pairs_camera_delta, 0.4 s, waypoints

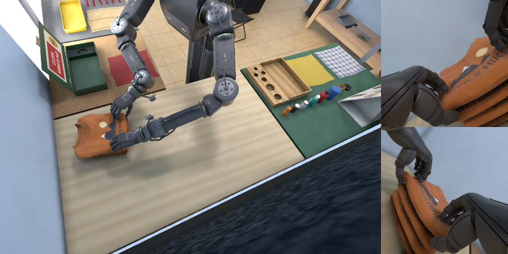R -318 -50 831, -39 69 61, -58 33 -74, 37, tips 13 14 105, 18 64 106, 3 64 105, -11 64 102, -23 65 91. L -298 75 767, -51 50 70, 83 6 56, 37, tips 12 -14 105, 17 -64 105, 3 -64 105, -11 -64 102, -23 -66 92. Base. Camera 819, 8 -47 -88

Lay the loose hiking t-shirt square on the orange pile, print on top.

R: position x=+13 y=-3 z=-2 rotation rx=+2.6 ry=+2.2 rz=-1.2 grip=-1 thumb thumb_x=+0 thumb_y=+0 thumb_z=+0 index index_x=+0 index_y=-1 index_z=+0 middle middle_x=+0 middle_y=+0 middle_z=+0 ring ring_x=+0 ring_y=+0 ring_z=+0 little little_x=+0 little_y=+0 little_z=+0 | L: position x=+12 y=-4 z=-2 rotation rx=+1.0 ry=+3.4 rz=-1.7 grip=-1 thumb thumb_x=+0 thumb_y=+0 thumb_z=+0 index index_x=+0 index_y=+0 index_z=+0 middle middle_x=+0 middle_y=+0 middle_z=+0 ring ring_x=+1 ring_y=+1 ring_z=-1 little little_x=+0 little_y=+0 little_z=+0 | base forward=+0 left=+0 turn_left=+0.0
